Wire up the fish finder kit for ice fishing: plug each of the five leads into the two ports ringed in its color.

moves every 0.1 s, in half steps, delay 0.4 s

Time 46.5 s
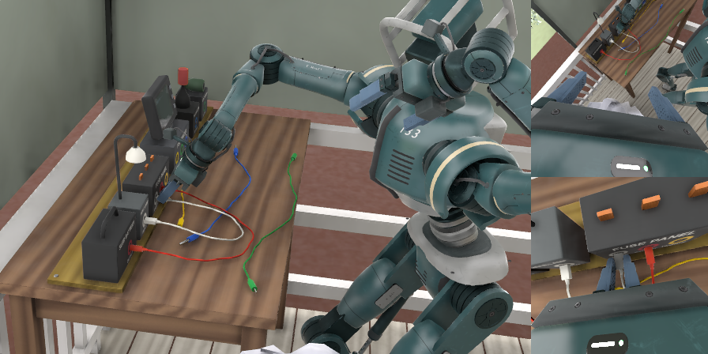C528 R450724634445583506511500599015e507656697 L552616527446567550584540537110e636630495

R496502501
hold
hold
hold
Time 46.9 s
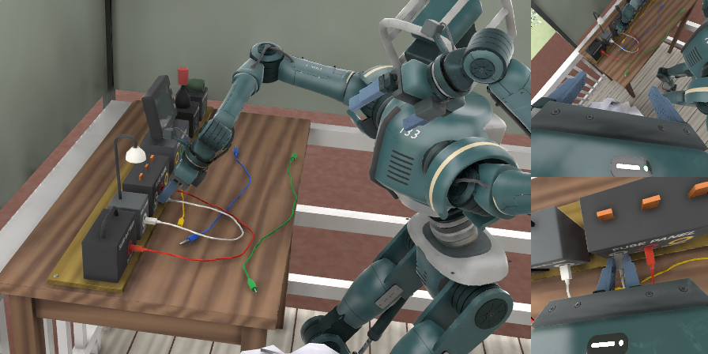C528 R450724634444583506511500599015e507655697 L551616527446567550584540537110e636630495

R496500501501500502513
R498500501
hold
hold
hold
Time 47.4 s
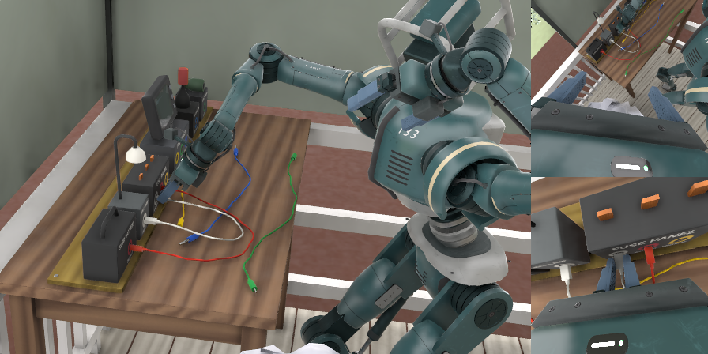C528 R450724634443582506512500599015e507655697 L551616527446567550584540537110e636630495

hold
hold
hold
R516484497500500500494
